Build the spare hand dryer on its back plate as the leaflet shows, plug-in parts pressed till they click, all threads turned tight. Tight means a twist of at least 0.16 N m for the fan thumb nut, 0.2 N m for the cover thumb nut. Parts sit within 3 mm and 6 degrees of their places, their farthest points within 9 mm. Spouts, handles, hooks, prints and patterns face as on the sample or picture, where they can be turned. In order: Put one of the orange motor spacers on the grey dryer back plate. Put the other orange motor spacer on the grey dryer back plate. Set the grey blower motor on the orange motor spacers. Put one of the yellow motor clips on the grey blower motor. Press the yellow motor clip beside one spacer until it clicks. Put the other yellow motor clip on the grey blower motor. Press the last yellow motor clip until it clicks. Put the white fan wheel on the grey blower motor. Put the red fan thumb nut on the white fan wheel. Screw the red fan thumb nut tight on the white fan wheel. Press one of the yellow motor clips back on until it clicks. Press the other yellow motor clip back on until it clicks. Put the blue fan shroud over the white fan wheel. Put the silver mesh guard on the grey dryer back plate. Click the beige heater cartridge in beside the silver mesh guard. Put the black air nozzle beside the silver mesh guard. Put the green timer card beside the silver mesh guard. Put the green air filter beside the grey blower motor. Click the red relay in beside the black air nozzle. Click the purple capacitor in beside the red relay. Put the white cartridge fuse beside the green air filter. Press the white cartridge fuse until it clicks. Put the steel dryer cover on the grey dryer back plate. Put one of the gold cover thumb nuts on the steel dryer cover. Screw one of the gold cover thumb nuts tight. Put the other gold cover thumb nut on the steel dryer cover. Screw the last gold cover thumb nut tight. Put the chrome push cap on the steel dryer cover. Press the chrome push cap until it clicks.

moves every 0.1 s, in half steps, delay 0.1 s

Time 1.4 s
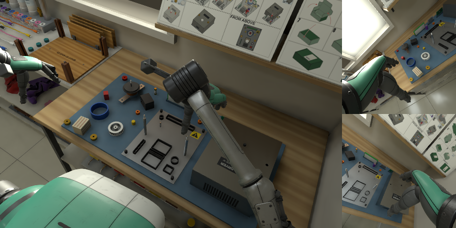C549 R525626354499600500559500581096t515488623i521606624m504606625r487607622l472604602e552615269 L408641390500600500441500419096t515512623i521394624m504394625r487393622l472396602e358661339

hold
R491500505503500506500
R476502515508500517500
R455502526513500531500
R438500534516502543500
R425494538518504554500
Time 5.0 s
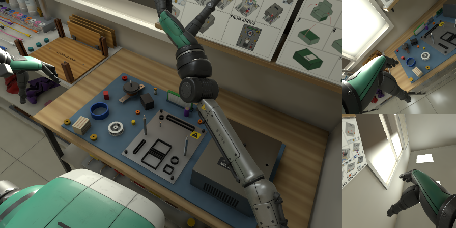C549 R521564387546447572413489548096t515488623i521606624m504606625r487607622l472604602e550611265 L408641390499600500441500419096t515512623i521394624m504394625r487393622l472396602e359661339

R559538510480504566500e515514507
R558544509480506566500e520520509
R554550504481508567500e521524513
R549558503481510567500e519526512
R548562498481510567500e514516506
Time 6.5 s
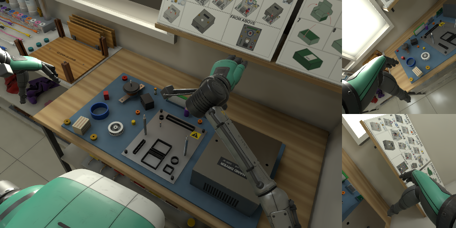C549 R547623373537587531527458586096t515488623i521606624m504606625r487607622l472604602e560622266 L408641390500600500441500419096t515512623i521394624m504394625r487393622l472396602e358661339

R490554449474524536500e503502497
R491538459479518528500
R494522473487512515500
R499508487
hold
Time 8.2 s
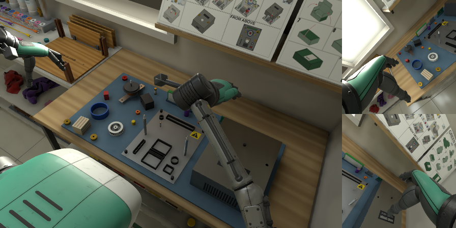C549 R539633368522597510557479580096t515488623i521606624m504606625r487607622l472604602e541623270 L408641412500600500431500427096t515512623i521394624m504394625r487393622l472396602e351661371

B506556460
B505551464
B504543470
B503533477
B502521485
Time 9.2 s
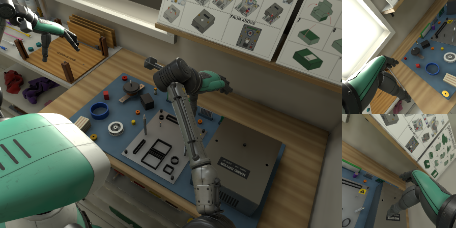C549 R534633374523597506568479570096t515488623i521606624m504606625r487607622l472604602e524623277 L411640437500600501421500438096t515512623i521394624m504394625r487393622l472396602e349661401

hold
hold
hold
R501500499
R500502500 L500502500
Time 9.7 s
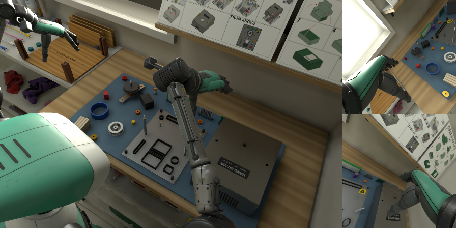C549 R534633374523597506568479570096t515488623i521606624m504606625r487607622l472604602e524623277 L411641438500600501421500438096t515512623i521394624m504394625r487393622l472396602e349661402

Re502492496 Le486490488
R500502500e499482493 L500502500e477480478
Re497474489 Le468470472
Re499474490 Le467468471
Re497468489 Le467462468
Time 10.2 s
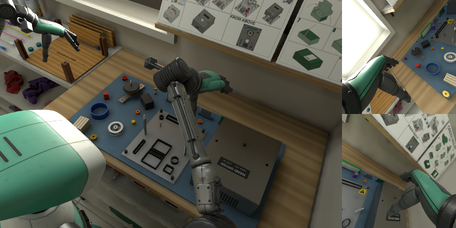C549 R534633374523597506568479570096t515488623i521606624m504606625r487607622l472604602e524618275 L410641438500600501421500438096t515512623i521394624m504394625r487393622l472396602e343656397

Re497468489 Le467460468
Re496468490 Le470460471
R500500500e496468490 L500500500e472462474
Re497472491 L500500500e477464478
R500498500e496476493 L501498499e482470481
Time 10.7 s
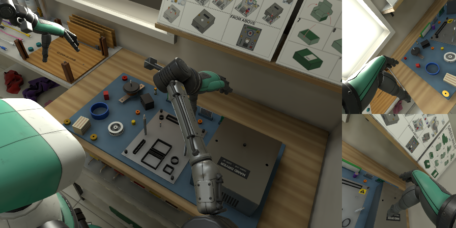C549 R534633375523597506568479570096t515488623i521606624m504606625r487607622l472604602e523610272 L410641438499600501421500438096t515512623i521394624m504394625r487393622l472396602e336646389

Re497482494 L500498500e486476485
R500500500 L500498500e492486491
hold
hold
hold
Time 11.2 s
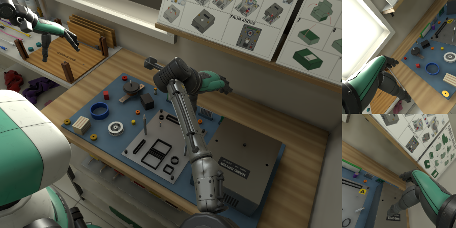C549 R534634375523597506568480570096t515488623i521606624m504606625r487607622l472604602e522607272 L410641438499600500421500438096t515512623i521394624m504394625r487393622l472396602e334642387

hold
hold
hold
Lr500501500
Li501500500m501500500r500518501l500505503
Li502500500r500547490l503533506
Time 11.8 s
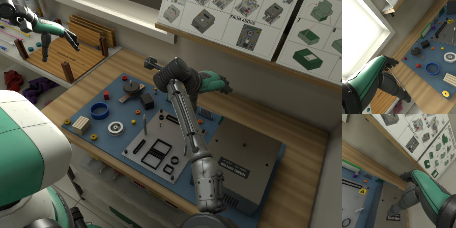C549 R534633375523597506568479570096t515488623i521606624m504606625r487607622l472604602e522607272 L410641438500600501421500438096t515512623i521394624m504394625r487397622l472396603e334642387

Lm502500500r502563461l507560489
Li502500500r503546449l507559460
Lr502521459l503532455
L500500500r501503482l501507468
Lr500500496l500499491
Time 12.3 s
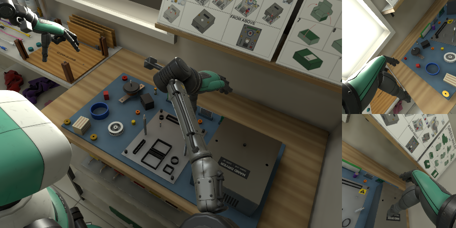C549 R534633375523597506568479570096t515488623i521606624m504606625r487607622l472604602e522607272 L410641438500600501421500438096t515512623i524395624m506394625r490460571l478462564e334642387

Lr500499495l501499495
hold
L500500500l501500498
L501502501499502499500l500500499
L503506500
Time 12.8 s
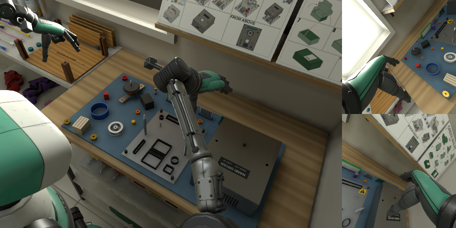C549 R534633375523597506568479570096t515488623i521606624m504606625r487607622l472604602e522607272 L411641438500600501421500438096t515512623i524395624m506394625r490460566l479461560e334642387

L504508502497502497500e501514504
L506512503497504497500e506514506
L508512503499506496500e504512504
L508518503497506497500e503520506
L513514502497506494500e504518507
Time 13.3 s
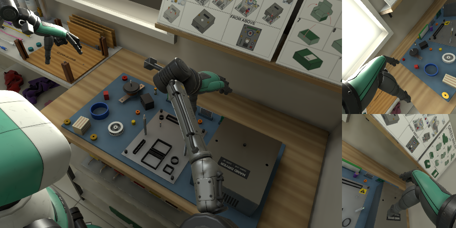C549 R534633375523597506568479570096t515488623i521606624m504606625r487607622l472604602e522607272 L412644439503600498419501442096t515512623i524395624m506394625r490460566l479461559e335646388

Re500498500 L516518502497508494500e506518506
L516522502497508494500e508520506
L521520502497510494500e510520507
L525524501497512494500e511520509
L530522499496512493500e512522510
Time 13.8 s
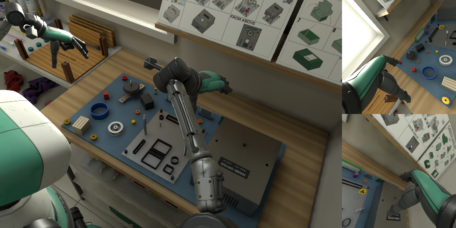C549 R534633375523597506568479570096t515488623i521606624m504606625r487607622l472604602e522607272 L418650439507600495414504449096t515512623i524395624m506394625r490460566l479461559e337651390

L533524499496512493500e519528515
L537524498499514493500e519526515
L540520495499516493500e519518515
L543524493499518493500e524522516
L548518493500518492500e525520518
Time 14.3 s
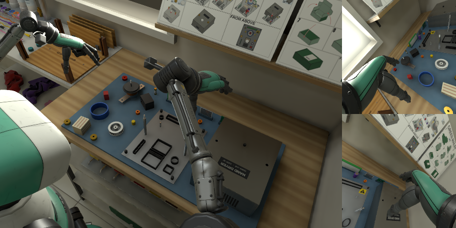C549 R534633375523597506568479570096t515488623i521606624m504606625r487607622l472604602e522607272 L426656438512599492409507459096t515512623i524395624m506394625r490460566l479461559e341656393

L551520490502518493500e525516518
L553518486500520494500e526514519
L556514483502522493500e531514521
L557514482503522494500e535512522
L559512480504520496500e533508521
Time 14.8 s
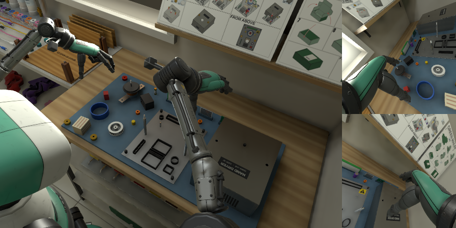C549 R534633375523597506568479570096t515488623i521606624m504606625r487607622l472604602e522607272 L442661435515598490403513478096t515512623i524395624m506394625r490460566l479461559e349660399

L557510479506520494500e532504519
L556508477507522496500e533502521
L556508477507522496500e533500521
L554506479509520497500e532496519
L552506476509520497500
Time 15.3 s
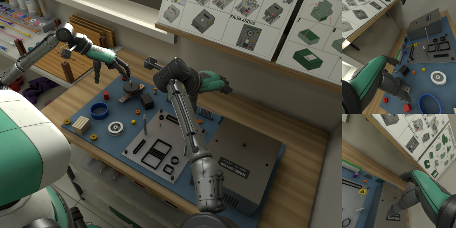C549 R534633375523597506568479570096t515488623i521606624m504606625r487607622l472604602e522607272 L455663430516598493401516496096t515512623i524395624m506394625r490460566l479461559e356660404

L547504477510520499500e531490518
L546504479511518500500e528484518
L540502481511516500500e526480516
L536502483511516500500e521480513
L533504485511514500500e519476512
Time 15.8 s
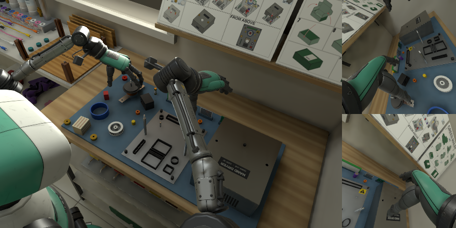C549 R534633375523597506568479570096t515488623i521606624m504606625r487607622l472604602e522607272 L468664424514599501402514515096t515512623i524395624m506394625r490460566l479461559e365656409

L529504487513514502500e515476510
L524504491513512502500e514476509
L521504493513512502500e513476507
L517504495511510503500e511476506
L514502498511508503500e507476504
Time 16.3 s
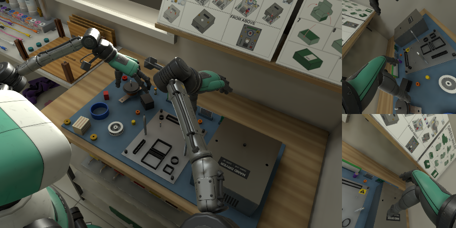C549 R534633375523597506568479570096t515488623i521606624m504606625r487607622l472604602e522607272 L474666423512599510404509528096t515512623i524395624m506394625r490460566l479461559e369649411

L511504500510508502500e503478503
L510502502510508502500e503480503
L507502502510506502500e506482503
L506502503508504503500e501484501
L503502506508504503500
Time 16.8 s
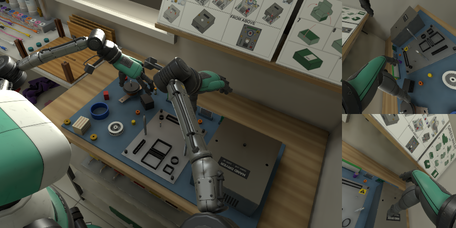C549 R534633375523597506568479570096t515488623i521606624m504606625r487607622l472604602e522607272 L476667423511598518406504534096t515512623i524395624m506394625r490460566l479461559e371644412

L501502504507504502500e500482500
L500502503507502502500
L501500504507502502500
L500502503e500492500
L500502503501502501500e500490500
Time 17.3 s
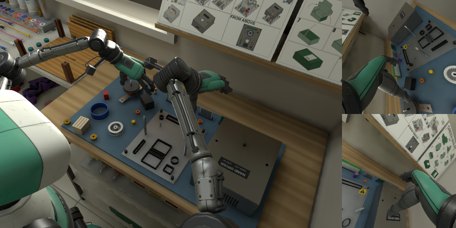C549 R534633375523597506568479570096t515488623i521606624m504606625r487607622l472604602e522607272 L477667425510597523407501536096t515512623i524395624m506394625r490460566l479461559e371641412

L500498503
L500500500501500501500
L500498500
hold
hold
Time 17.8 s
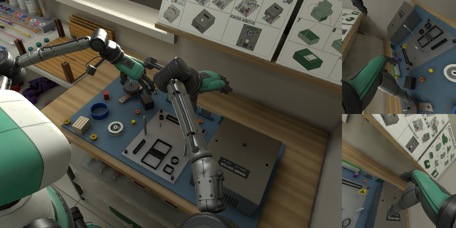C549 R534633375523597506568479570096t515488623i521606624m504606625r487607622l472604602e522607272 L477667425509597524407500536096t515512623i524395624m506394625r490460566l479461559e371641412

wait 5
Lt500495501i500509501m500506500
Lt500489501i500514501m500511500
Lt500489501i500514500m500512500
Lt500487500i500511500m500512500
Lt500488500i500512500m500512500
Lt500487500i500513500m500512500
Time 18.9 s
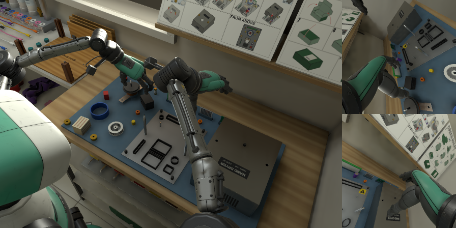C549 R534633375523597506568479570096t515488623i521606624m504606625r487607622l472604602e522607272 L477667425509597524407500536072t515498624i524412625m506409625r490460566l479461559e371641412

Lt500487500i500512500m500512500
Lt500488500i500512500m500512500
Lt500490500i500505500m500512500
Lt500491500i500505500m500505500
Lt500498500i500503500m500505500
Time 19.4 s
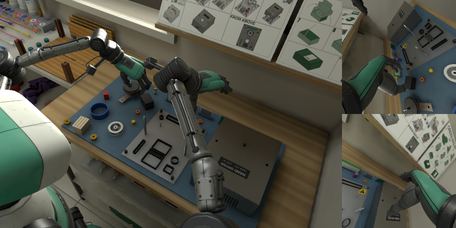C549 R534633375523597506568479570096t515488623i521606624m504606625r487607622l472604602e522607272 L477667425509597524407500536037t515480624i524428625m506427625r490460566l479461559e371641412

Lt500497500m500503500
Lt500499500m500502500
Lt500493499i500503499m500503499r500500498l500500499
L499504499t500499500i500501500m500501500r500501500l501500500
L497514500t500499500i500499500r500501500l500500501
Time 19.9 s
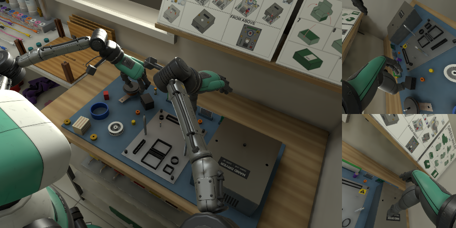C549 R534633375523597506568479570096t515488623i521606624m504606625r487607622l472604602e522607272 L477667425509597524407500536027t515474624i524433625m506431625r490460565l479461559e371641412

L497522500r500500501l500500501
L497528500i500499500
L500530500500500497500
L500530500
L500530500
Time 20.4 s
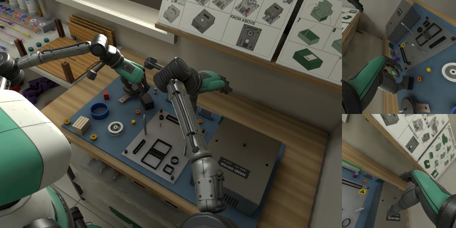C549 R534633375523597506568479570096t515488623i521606624m504606625r487607622l472604602e522607272 L476674425510597524407501536028t515475624i524431625m506431625r490460566l478461560e369642412

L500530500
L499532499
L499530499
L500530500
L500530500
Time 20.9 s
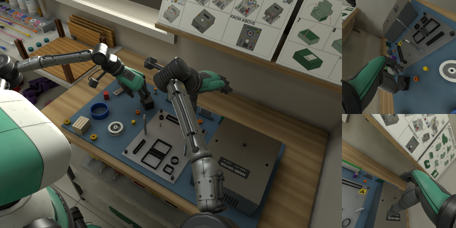C549 R534633375523597506568479570096t515488623i521606624m504606625r487607622l472604602e522607272 L476682425510597524407501537028t515475624i524431625m506431625r490460566l478461560e368644411

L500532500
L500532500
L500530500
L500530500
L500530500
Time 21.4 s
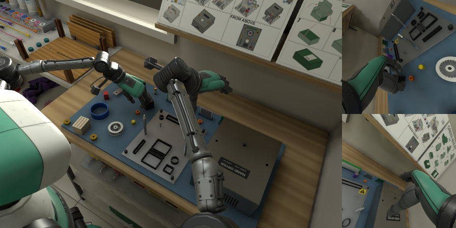C549 R534633375523597506568479570096t515488623i521606624m504606625r487607622l472604602e522607272 L476690425510597524407501537028t515475624i524431625m506431625r490460566l478461560e368646411

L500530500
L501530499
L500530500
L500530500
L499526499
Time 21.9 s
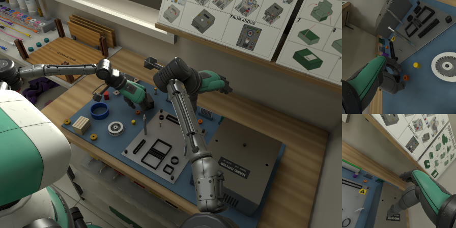C549 R534633375523597506568479570096t515488623i521606624m504606625r487607622l472604602e522607272 L476698425510597524407501537028t515475624i524431625m506431625r490460566l478461560e368648411

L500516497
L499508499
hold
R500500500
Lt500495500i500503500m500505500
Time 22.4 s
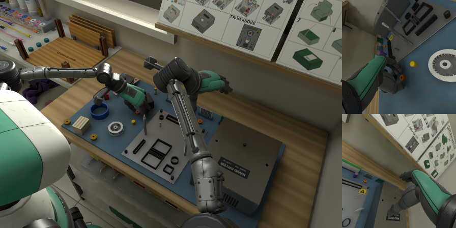C549 R534633374523597506568479570096t515488623i521606624m504606625r487607622l472604602e522607272 L476701425511596524407501537028t515475624i523432625m506431625r490460566l478461560e368648411

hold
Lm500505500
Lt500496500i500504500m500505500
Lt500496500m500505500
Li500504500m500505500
